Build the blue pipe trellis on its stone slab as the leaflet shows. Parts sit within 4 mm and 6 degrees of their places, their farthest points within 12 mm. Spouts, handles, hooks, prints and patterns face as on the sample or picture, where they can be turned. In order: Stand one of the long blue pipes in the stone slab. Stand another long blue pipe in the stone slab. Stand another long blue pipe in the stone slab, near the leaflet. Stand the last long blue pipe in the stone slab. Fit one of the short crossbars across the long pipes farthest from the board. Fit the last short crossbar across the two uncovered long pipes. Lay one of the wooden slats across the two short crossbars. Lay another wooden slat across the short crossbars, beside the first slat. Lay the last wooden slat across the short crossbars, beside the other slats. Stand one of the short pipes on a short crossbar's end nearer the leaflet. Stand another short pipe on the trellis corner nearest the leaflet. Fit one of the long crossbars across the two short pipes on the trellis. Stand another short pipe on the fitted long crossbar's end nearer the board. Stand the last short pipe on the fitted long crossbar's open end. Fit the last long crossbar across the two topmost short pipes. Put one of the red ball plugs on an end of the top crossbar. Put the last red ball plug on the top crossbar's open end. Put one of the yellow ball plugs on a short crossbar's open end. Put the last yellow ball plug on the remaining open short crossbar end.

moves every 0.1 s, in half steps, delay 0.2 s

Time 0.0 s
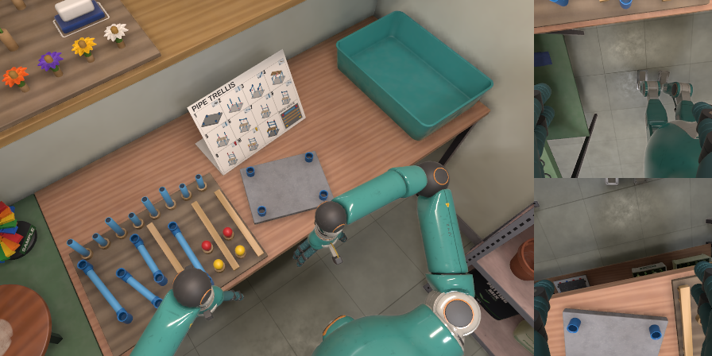C561 R529766337500600501409500459126t500425646i512574647m488574647e597719368 L459742293500600501592500540126t500575645i512426647m488426647e425712232

hold
R500492500e494504501 L501492498
R501474498502500501500e492504501 L502476497502500501500e498488503
R501456498e492494497 L502456497e494480508
R501446498503500500500e493482492 L501446496502500501500e495472509
R501446498503500500500e495476486 L500446497e498468509
R500454497e499474484 L498454499e499468507
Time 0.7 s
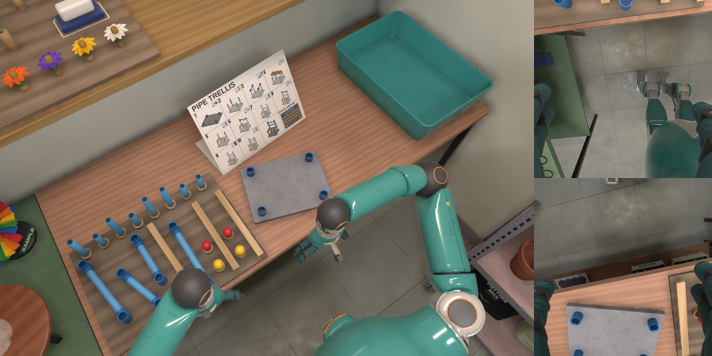C561 R529757337499600502409500459126t500425646i512574647m488574647e596718367 L459733292499600502592500540126t500575645i512426647m488426647e424708233

R500464500e504476482 L500464503e501470506
R500480503498500499500e506488482 L499480504e499480507
R498498506496500499500e504504485 L497498508496500499500e497498513
R496508505e501512496 L497508508e496508512
R499510502
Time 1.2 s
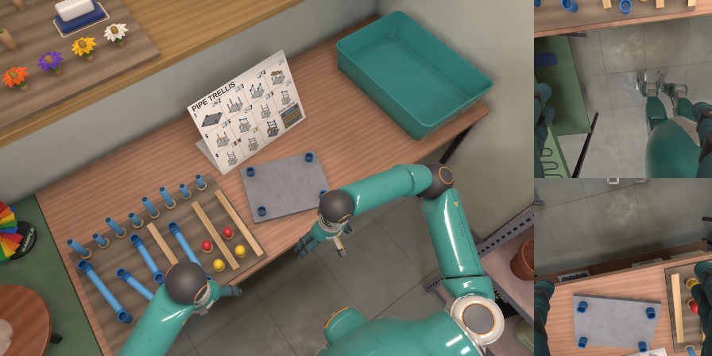C561 R529748337499600502409500459126t500425646i512574647m488574647e596713362 L459724292499600502592500540126t500575645i512426647m488426647e424702236

hold
R501492498
R503498500500500500500 Lt500497500i500503500m500503500
R514500505e516492499 Lt500489500i500511500m500511500
R527498514e538478500 Lt500488500i500512500m500512500
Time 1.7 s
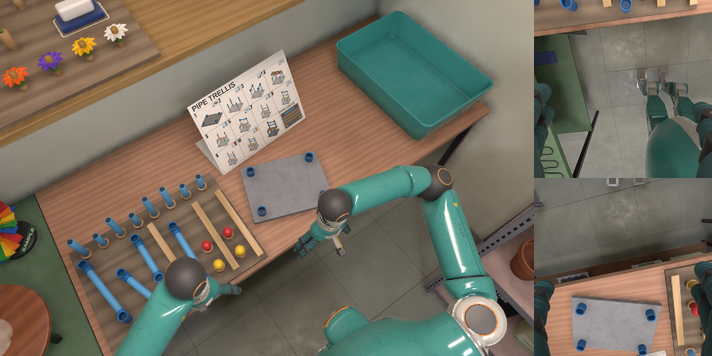C561 R529749337499600501409500459126t500425646i512574647m488574647e596715363 L459726293500600501592500540126t500574646i512427647m488427647e424703237

R544498522e562466498 Lt500490500i500511500m500511500
R562500528e581462494 Lt500493500i500511500m500511500
R575498533e595464488 Lt500494500i500511500m500511500
R583498540e599484486 Lt500494500i500511500m500511500
R588498540e596500484 Lt500494500i500511500m500511500
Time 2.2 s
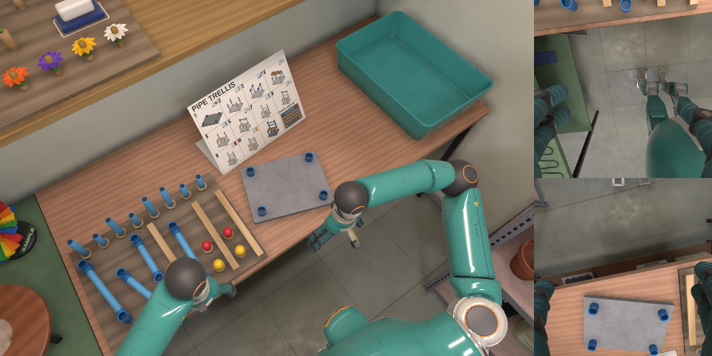C561 R543750344500600501409500459126t500425646i512574647m488574647e614707361 L459726293500600501592500540096t500559646i512446647m488446647e424702237

R589500542e594506480 Lt500493500i500511500m500511500
R588498540 Lt500492500i500511500m500511500
R588498540 Lt500491500i500512500m500512500
R588498540 Lt500491500i500512500m500512500
R586500542 Lt500491500i500512500m500512500
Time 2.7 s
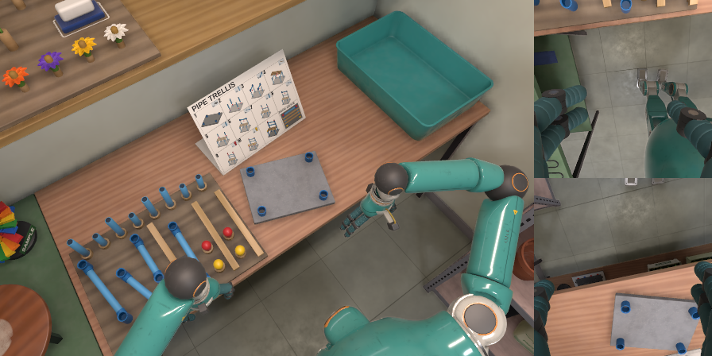C561 R567749355499600501409500459126t500425646i512574647m488574647e641708355 L459726293500600501592500540069t500548646i512462647m488462647e424703237

R586500542500500500500 Lt500491500i500506500m500506500
R585498541 Lt500489500i500505500m500505500
R579498536 Lt500488500
R565500530 Lt500497499i500504499m500504499
R548500523 Lt500490497i500510497m500510497
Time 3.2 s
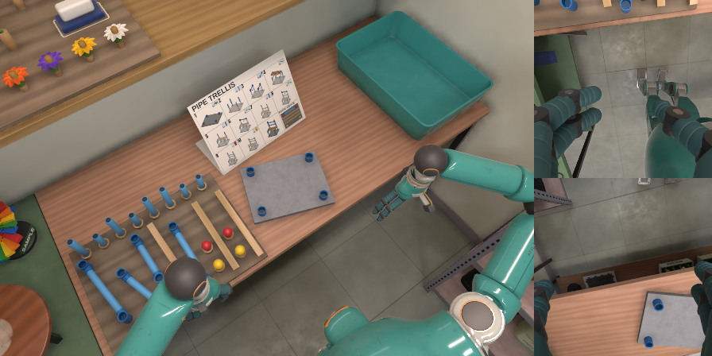C561 R590749366499600500409499458126t500425646i512574647m488574647e660708343 L459726293500600501592500540043t500533646i512473647m488473647e424703237

R533500516 Lt500497499i500502499m500502499
R518498509 Lt500489498i500505499m500505499
Lt500500501i500495501m500495501
R500500500 Li500496501m500496501
hold
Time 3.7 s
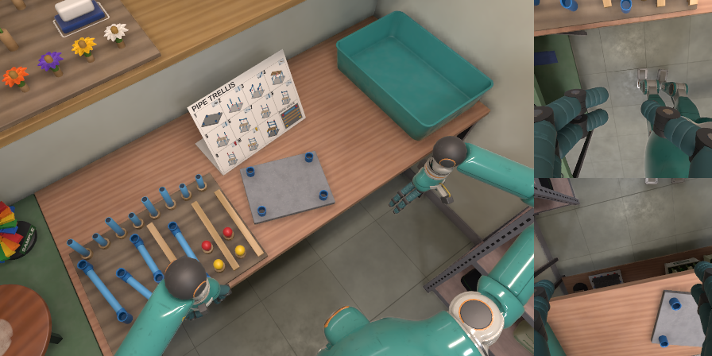C561 R598749370499600500409500459126t500425646i512574647m488574647e664708338 L459726293499600501592500540027t500523644i512479645m488479645e424703237

hold
B505501497
B516502490
B530503481
B543504474
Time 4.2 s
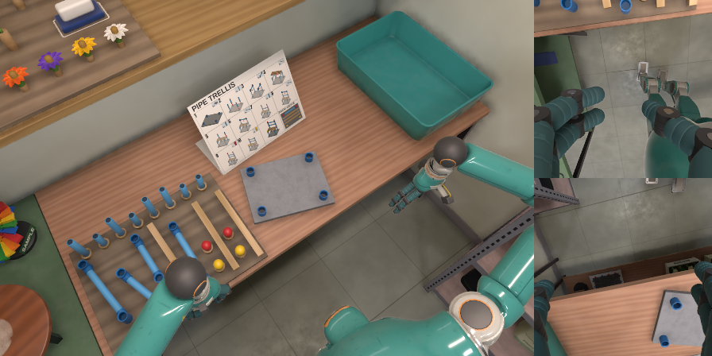C561 R599749371499600501408500460126t500425646i512574647m488574647e664708339 L458725295499600501592500539034t500527645i512475646m488475646e422702241

B552505468
B558505464
B561505462
B561506463
B558505465
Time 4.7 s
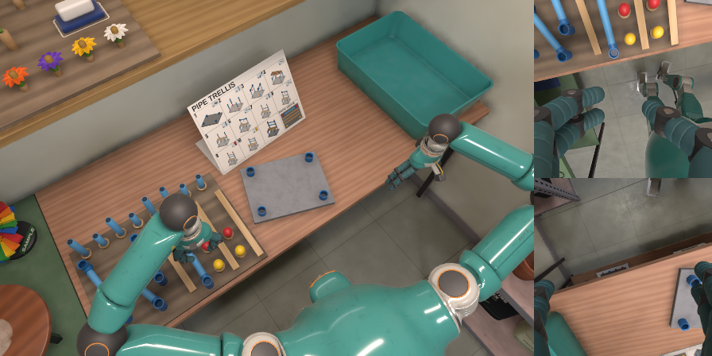C561 R600749391500600501404500471126t500425646i512574647m488574647e661708351 L451725333500600501596500527034t500527645i512475646m488475646e409702283

B552505468
B542504473
B531503480
B518502489
hold
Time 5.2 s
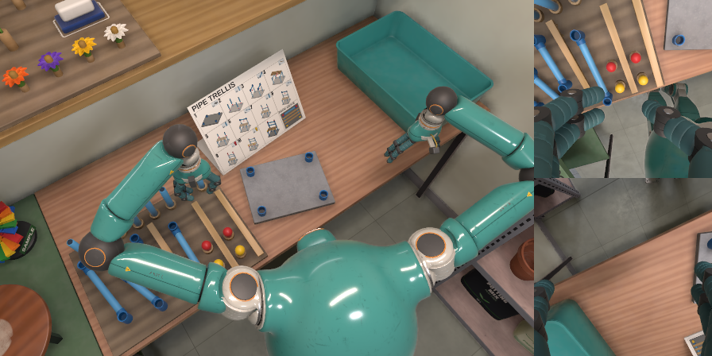C561 R603749410500600500402500482126t500425646i512574647m488574647e659708362 L449726369500600500599500516034t500527645i512475646m488475646e402703322

hold
hold
hold
hold
hold
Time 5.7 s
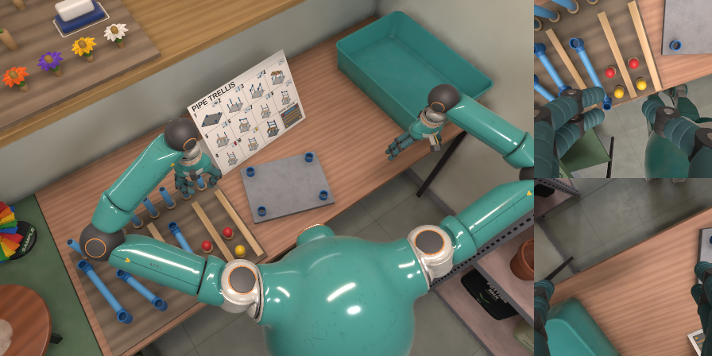C561 R603749410500600501402500483126t500425646i512574647m488574647e659708362 L449725369500600501599500516034t500527645i512475646m488475646e401702324

hold
hold
L486516507500496500500
L470532518500492500500
L457546525500488500500
